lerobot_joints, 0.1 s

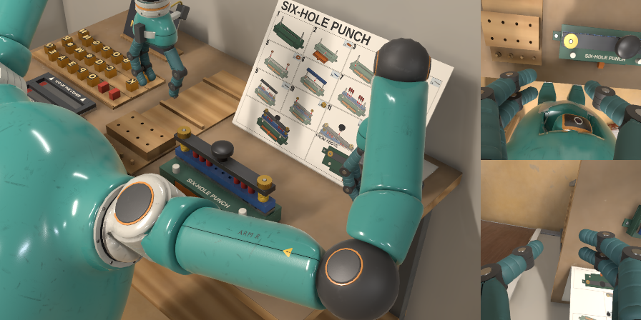R joints 150 112 -91 111 -66 112 109, 381 -413 212, 0 0 -100, -25 97 0, 40, tips 0 -29 146, 12 28 146, -12 28 146. L joints 154 59 -78 117 -49 92 6, 333 48 230, 0 0 -100, 6 -100 0, 53, tips 0 36 146, 12 -35 146, -12 -34 147. Torso joints 348. Base. Camera -308 -796 909, 55 54 -64, 71 -71 1
{"right_j1.pos": 150.5, "right_j2.pos": 112.2, "right_j3.pos": -90.7, "right_j4.pos": 111.2, "right_j5.pos": -65.9, "right_j6.pos": 112.2, "right_j7.pos": 109.0, "right_grip.pos": 32, "right_thumb_x.pos": 0.0, "right_thumb_y.pos": -29.0, "right_thumb_z.pos": 145.6, "right_index_x.pos": 11.5, "right_index_y.pos": 28.2, "right_index_z.pos": 146.5, "right_middle_x.pos": -11.5, "right_middle_y.pos": 28.2, "right_middle_z.pos": 146.5, "left_j1.pos": 153.9, "left_j2.pos": 58.9, "left_j3.pos": -77.6, "left_j4.pos": 116.6, "left_j5.pos": -49.3, "left_j6.pos": 92.3, "left_j7.pos": 6.4, "left_grip.pos": 42, "left_thumb_x.pos": 0.0, "left_thumb_y.pos": 36.0, "left_thumb_z.pos": 145.8, "left_index_x.pos": 11.5, "left_index_y.pos": -34.8, "left_index_z.pos": 146.5, "left_middle_x.pos": -11.5, "left_middle_y.pos": -34.4, "left_middle_z.pos": 146.5, "t1.pos": 348.0, "forward.pos": 0.0, "left.pos": 0.0, "turn_left.pos": 0.0}

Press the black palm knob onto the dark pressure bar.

{"right_j1.pos": 150.5, "right_j2.pos": 112.1, "right_j3.pos": -90.6, "right_j4.pos": 111.2, "right_j5.pos": -65.9, "right_j6.pos": 112.3, "right_j7.pos": 109.1, "right_grip.pos": 32, "right_thumb_x.pos": 0.0, "right_thumb_y.pos": -29.3, "right_thumb_z.pos": 145.7, "right_index_x.pos": 11.5, "right_index_y.pos": 28.4, "right_index_z.pos": 146.8, "right_middle_x.pos": -11.5, "right_middle_y.pos": 28.4, "right_middle_z.pos": 146.7, "left_j1.pos": 152.2, "left_j2.pos": 59.7, "left_j3.pos": -76.2, "left_j4.pos": 118.1, "left_j5.pos": -50.1, "left_j6.pos": 92.5, "left_j7.pos": 13.2, "left_grip.pos": 43, "left_thumb_x.pos": 0.0, "left_thumb_y.pos": 35.9, "left_thumb_z.pos": 145.9, "left_index_x.pos": 11.5, "left_index_y.pos": -35.2, "left_index_z.pos": 146.5, "left_middle_x.pos": -11.5, "left_middle_y.pos": -35.3, "left_middle_z.pos": 146.5, "t1.pos": 347.6, "forward.pos": 0.0, "left.pos": 0.0, "turn_left.pos": 0.0}
